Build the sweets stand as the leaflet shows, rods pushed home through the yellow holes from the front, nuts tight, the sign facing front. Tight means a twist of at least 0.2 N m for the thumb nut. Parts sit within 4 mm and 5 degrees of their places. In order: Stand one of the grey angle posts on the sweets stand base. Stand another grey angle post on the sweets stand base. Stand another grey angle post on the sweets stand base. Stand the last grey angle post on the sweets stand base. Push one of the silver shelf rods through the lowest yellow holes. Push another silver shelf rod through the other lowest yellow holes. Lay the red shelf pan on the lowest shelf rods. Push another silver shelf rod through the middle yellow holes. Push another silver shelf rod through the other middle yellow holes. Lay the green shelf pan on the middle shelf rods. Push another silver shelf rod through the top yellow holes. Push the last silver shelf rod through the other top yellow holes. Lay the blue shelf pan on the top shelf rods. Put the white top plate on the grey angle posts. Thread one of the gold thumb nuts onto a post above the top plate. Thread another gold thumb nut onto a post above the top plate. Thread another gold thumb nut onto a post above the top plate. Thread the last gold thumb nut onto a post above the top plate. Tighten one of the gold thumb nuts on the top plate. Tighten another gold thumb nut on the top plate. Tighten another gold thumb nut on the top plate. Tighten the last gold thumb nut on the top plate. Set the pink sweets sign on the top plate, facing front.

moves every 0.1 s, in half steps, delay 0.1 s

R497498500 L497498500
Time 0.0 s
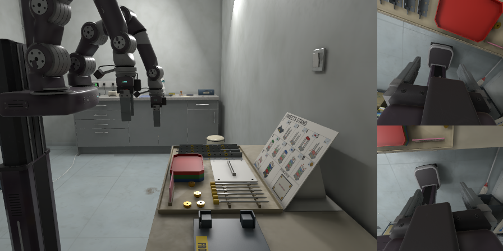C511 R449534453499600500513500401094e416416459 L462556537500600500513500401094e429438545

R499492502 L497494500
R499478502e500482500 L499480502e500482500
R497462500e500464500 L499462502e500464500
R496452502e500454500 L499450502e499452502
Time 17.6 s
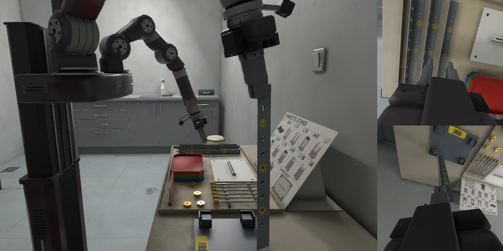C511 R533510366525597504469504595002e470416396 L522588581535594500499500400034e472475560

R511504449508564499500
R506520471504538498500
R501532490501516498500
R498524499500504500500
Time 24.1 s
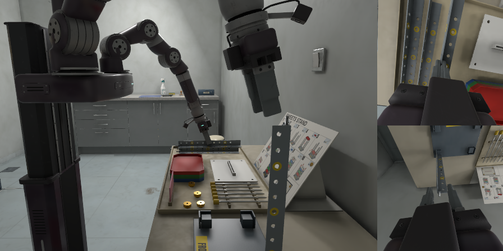C511 R532513362527596502478504597037e470417394 L527586579534594499503498400002e477471559

R479492579487398497500 L489456429480478512500
R479494579487396494500 L491470433481478510500
R476494582486396491500 L487472422478474513500
R476492582486398491500 L485466409474468515500
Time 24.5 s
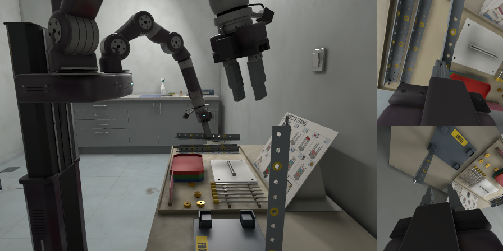C511 R528512378525596511419515557037e467412401 L525578565528596492521486403002e481460554

R477492575488404490500 L483466405473466517500
R479494566491414490500 L486468410476468516500
R480496559493424489500 L488472420480474515500
R482496556493430489500e498498509 L489474429483476514500e522472474
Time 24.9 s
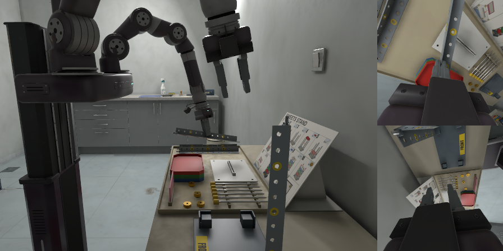C511 R524510393523596519403524494037e465409406 L522571546519596481545474415002e485452546

R482494563492422485500e492492522 L485472418480472517500
R478492573493410481500e491490526 L484466403476466522500
R474492578492404478500e490490528 L484466406479468522500
R477492575492404475500e491492526 L485468415482472522500
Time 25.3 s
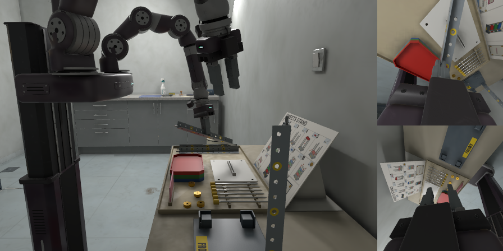C511 R521510407520594526428532439037e462406412 L520566528511595471566471431002e489445538

R479492566494416479500e494494523 L487472424485474518500
R484492557495430481500e495496519 L488474427485474518500
R484494557497430479500e495496519 L486468413484470523500
R480494561496424476500e493498520 L485460393481464529500
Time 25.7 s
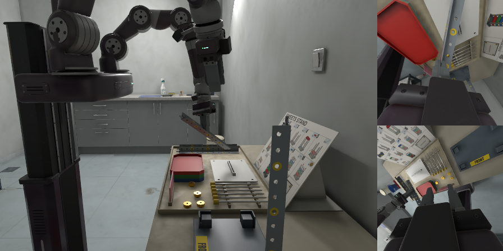C511 R517508420518593533480536409037e460405416 L517560512504593463582476448002e491441530

R479492569496414471500e491496524 L481456382482462534500
R476492576495408465500e491496524 L479458384481464536500
R476490579496404461500 L483464405483470530500
R475490580496404461500 L489472431488476521500
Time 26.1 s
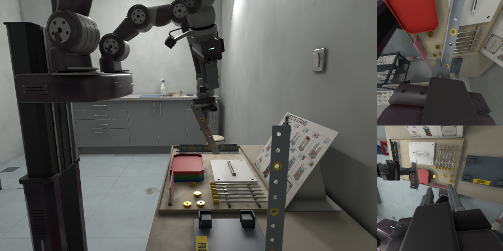C511 R513507435515590540545529416037e457404422 L513552488493587452596494474002e491437518

R475490580499406460500 L494484464493488512500
R476490576499410460500
R482492563498426467500
R486494545499446476500
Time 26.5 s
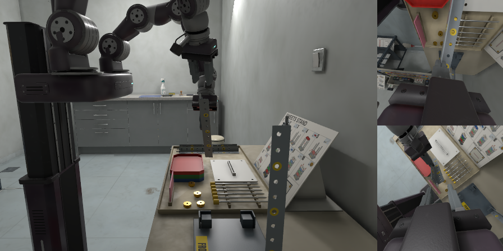C511 R509506451511587547593507464037e455404427 L512550482490585448598501482002e491437516

R491496524500470487500
R494498508
R497498500501498498500
R497498500
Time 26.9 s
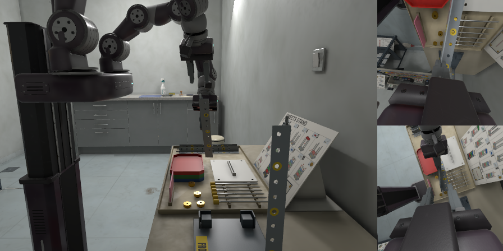C511 R508505456509587549598500482037e455404428 L513550482490585448598500482002e491437516

hold
hold
R498522512502500501500
R501544521500500503500
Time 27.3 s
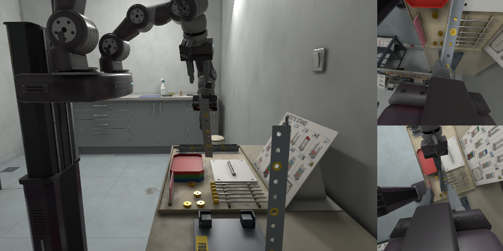C511 R508507457509586550598500482037e456405428 L512550482490585448598500482002e491437516

R502552523
R502546523
R501540521500502500500
R499532517
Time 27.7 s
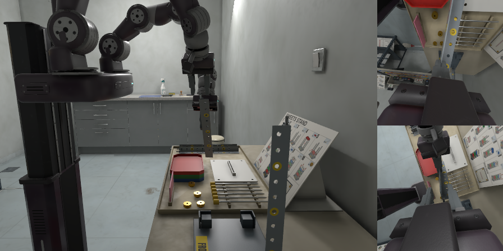C511 R509517461508587549598501482037e463411430 L513550482490585448598500482002e491437516

R497516510
R497504503
hold
R498500499500500500463
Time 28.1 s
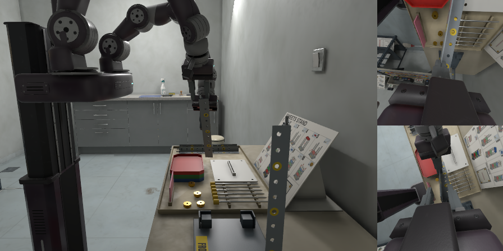C511 R509519463508587549598501482037e464412431 L512550482490585448598500482002e491437516

hold
R499498502
hold
hold
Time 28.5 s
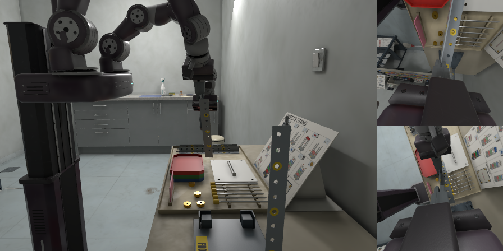C511 R509520463508587549598501482002e464412431 L513550482490585448598501482002e491437516

hold
L497498497501498498532
hold
hold
hold
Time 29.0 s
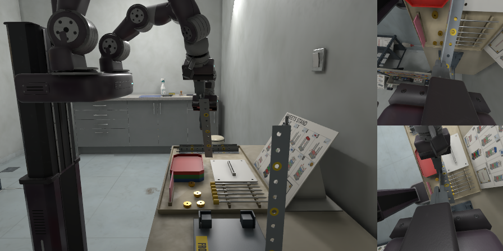C511 R509519463508587549598501482002e464412431 L512550482490585448598500482002e491437516

hold
R497498500
hold
hold
L498486509
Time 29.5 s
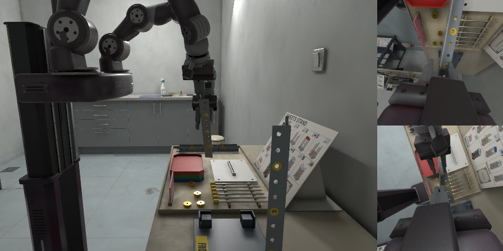C511 R509520463508587549598501482002e464412431 L512550481491585448598500483034e491437515

L502464523
R497496482497498500500 L505450541500504497500
R497492448490498499500 L505450559502508494500
R496490411483496499500 L505476582507516485500
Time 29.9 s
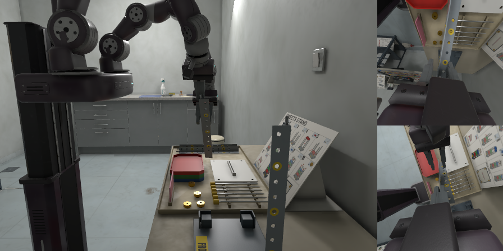C511 R509519460507588547599502483002e464411429 L514542488491585448598498481034e488430521

R496486380477494499500 L505518603512528473500
R495486371476494501500 L505550619517536467500
R496486382477496499500 L506560624519540464500
R498488399480496499500 L505558616520538467500
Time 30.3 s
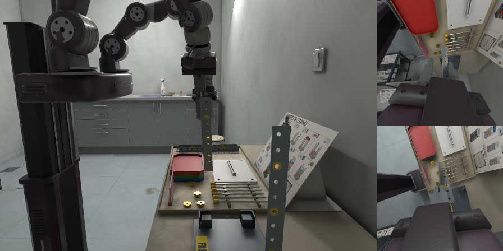C511 R508517436505594533599500487002e461408422 L516547510499590457590482461034e487433533

R496490414482496500500 L502550601517532473500
R495490412482496500500 L501540587516528477500
R495488397479496501500 L503534575515524482500
R496486392479496501500 L503538578518526481500
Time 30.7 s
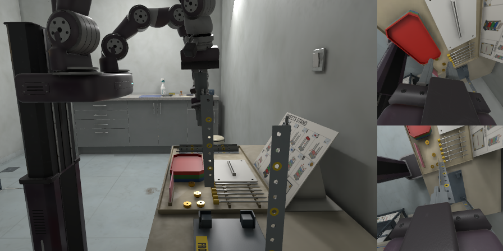C511 R507515417504598520600498490002e460407416 L517557530508594466574472439034e486440543

R497488407483496502500 L503548596522532477500
R498488415484496500500 L504550602522534477500
R496488408482494500500 L501544592519530480500
R496486390477494502500 L500536581518528484500
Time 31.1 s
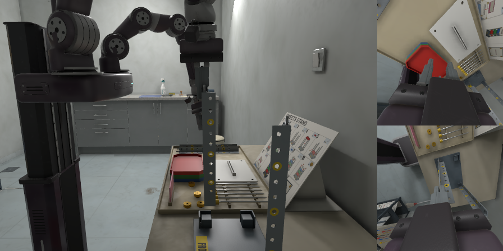C511 R507513397502600508600498494002e459407411 L518566549516596475554471421034e484449553

R495482371475494502500 L501534574520526485500
R496486374475494502500 L503540583523528485500
R496494395479494501500 L505548603527534481500
R497508432486496501500 L505554619531540479500
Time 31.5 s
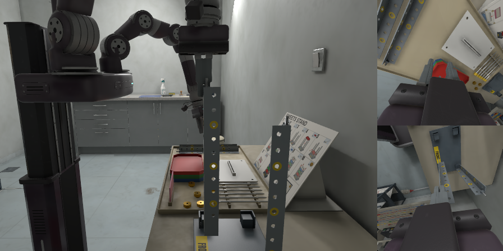C511 R506511372500600491600500499002e460409404 L520575566522596485533478408034e480459561

R497526469492500501500 L504556623532540480500
R496528492 L503550609531534484500
L502538585526528488500
R498502499 L501524552518518491500
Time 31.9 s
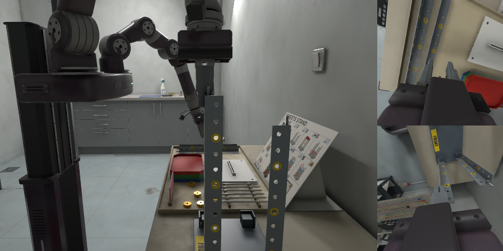C511 R506516366499599486600501499002e462412402 L521586590532595497505495400034e473474568

L499510523
R497498497
hold
hold
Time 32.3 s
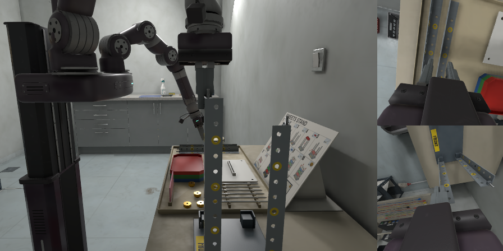C511 R506516366499599486600501499002e462412402 L522588594535594500500500400034e472477569

hold
R500500500 L497498500
R502504501
R503508503
R503508503
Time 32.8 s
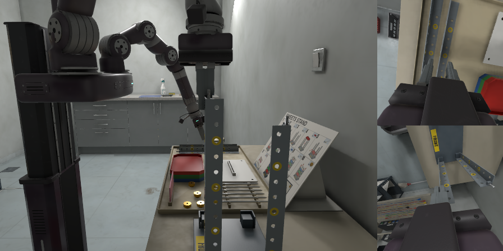C511 R506516366499599486600501499002e463413402 L522588594535594500500500400034e472476569

R502508501
R500508500
R498508499
R498508499
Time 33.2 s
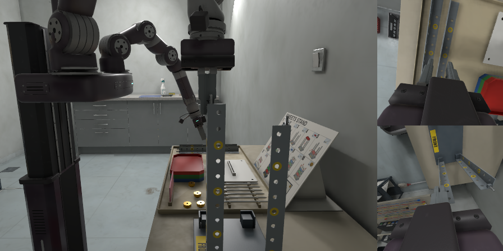C511 R507519366499599486600501499002e465414401 L522588594535594500500500400034e472476569

R498508499
R498508499
R497508500
R497508500
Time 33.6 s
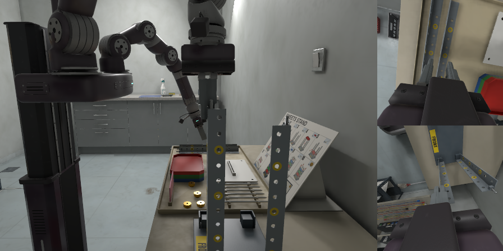C511 R507521366499599486600501499002e465415401 L522588594535594500500500400034e472476569

R497498500
hold
hold
hold
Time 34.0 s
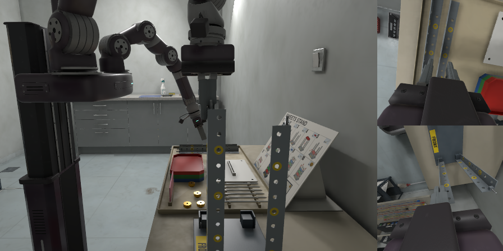C511 R507521366499599486600501499002e465415401 L522588594535594500500500400034e472477569

hold
hold
R492494494
R488492490
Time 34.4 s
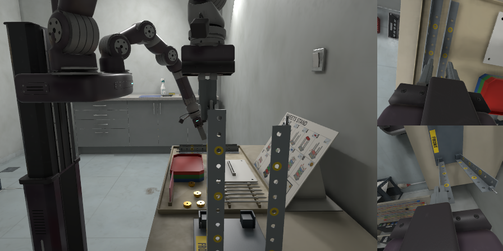C511 R507521366499599486600501499002e465415401 L522588594535594500500500400034e472476569

R485494487
R486496488
R491500492
R495504496499500502500
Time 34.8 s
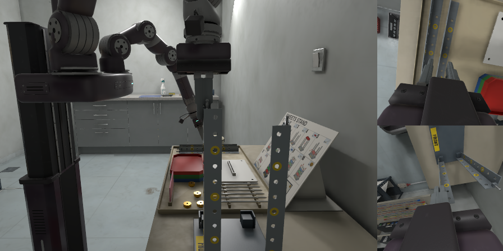C511 R505520364500599487600500499002e464414400 L522588594535594500500500400034e472476569

R499510502
R500512503
R500508503
hold
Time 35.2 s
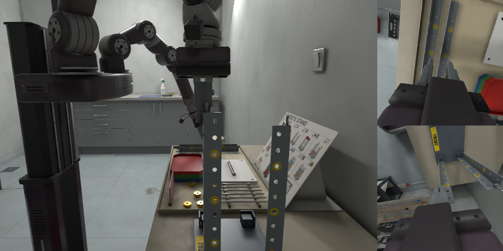C511 R505522364500599486600500499002e465416399 L522588594535594500500500400034e472476569

hold
hold
R497508500 L508526499
R497520500 L518552500
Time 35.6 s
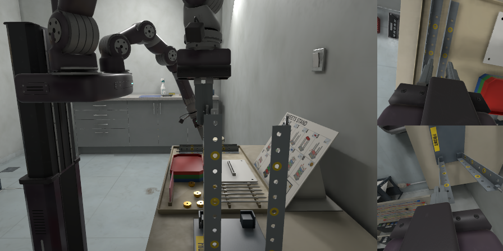C511 R505523364500599486600500499002e465416399 L522590594535594500500500400034e473479569

R499526502 L524562499
R502522501 L523554501
R499512502 L516544500
L510530501
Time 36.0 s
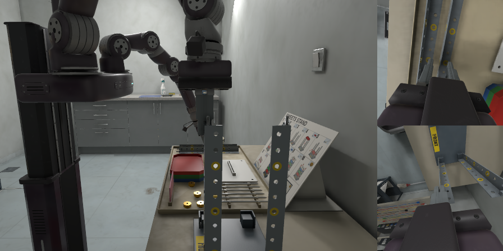C511 R506528365499599486600501499002e467419398 L527602594534594500500500400034e475492568

L506516499
R496502499503500500500
hold
R498502499503500500526 L498498499500502500466
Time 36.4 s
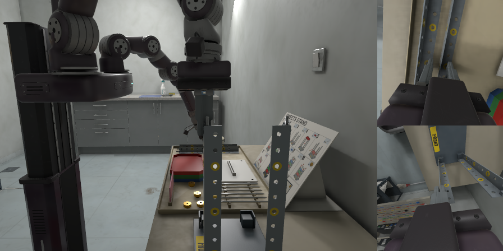C511 R505528365500599486600500499002e467418398 L528604594535594500500500400034e475495568

hold
L497498500500500500500
hold
hold
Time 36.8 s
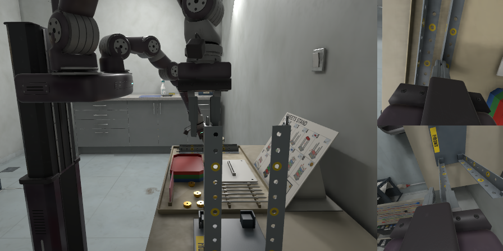C511 R506528365500599487600500499028e467419398 L528605594535594500499500400002e475495568

hold
hold
hold
R497470503 L498470499
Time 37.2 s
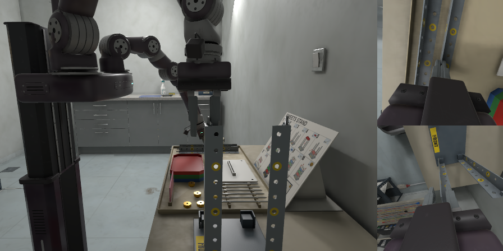C511 R506528365500599487600500499028e467419398 L528605594535594500499500400002e475495568

R496442507500502500509 L498442499
R494428516501518498500 L496412492499498502500
R493432528507540498500 L492396475495494503500
R494456542511566496500 L486402439484484510500
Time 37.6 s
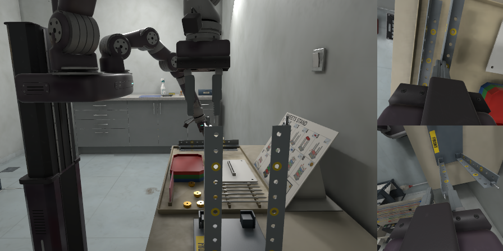C511 R505515368499599488599499486037e462411403 L527589593534594500502499400002e476477568

R495484553514586496500 L480422402474472515500
R495498559517596496500 L476442379471466520500
R497500560518598497500 L475454370470464524500
R496498561517600498500 L475462380471468523500
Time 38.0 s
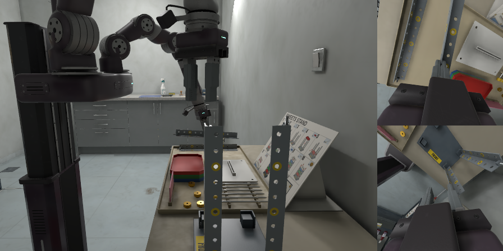C511 R505513380498600499569501428037e460409406 L523576570523597489526483405002e481459560

R494498563517600501500 L476466397476472519500
R493498562516600506500 L478472414482476516500
R493498562518596507500 L480474424484478516500
R495498556516588508500 L479470412482476519500
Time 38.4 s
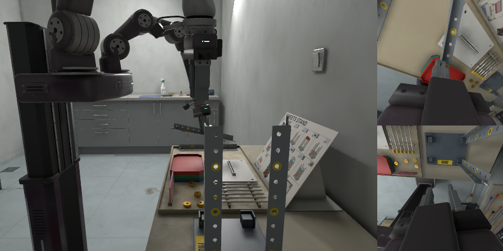C511 R504513393499599511505511401037e459408409 L518570551514597480546476415002e485450552

R496498549515578510500 L479464397479470522500
R497498544514572512500 L478466398481472523500
R496498546514572512500 L480470408484476523500
R493498552516582516500 L481472419485478521500
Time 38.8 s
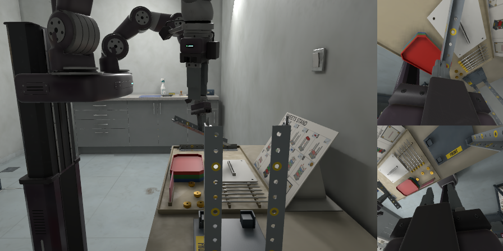C511 R504513403500598520451517415037e459407411 L514563531503595470566475429002e487444542

R495496559517590520500 L482472422486478520500
R494496563518594523500 L479466407485472524500
R494496560518594525500 L474462387484468531500
R494496555518584525500 L472458378485466534500
